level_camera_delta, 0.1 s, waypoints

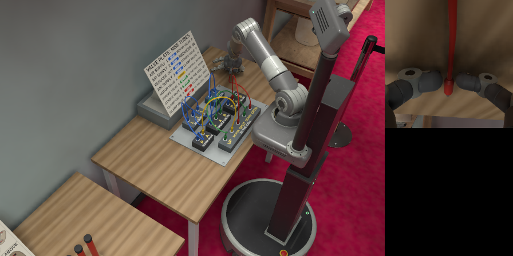R 260 1497 1866, 3 93 38, -96 -7 26, 15, tips 0 -20 157, 30 122 159, 0 19 160, -30 124 157. Base. Camera 2344, 0 74 67, 100 0 0

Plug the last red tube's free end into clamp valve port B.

R500503499500500500497t500502501i500502498m500496500r500501500 B500500500
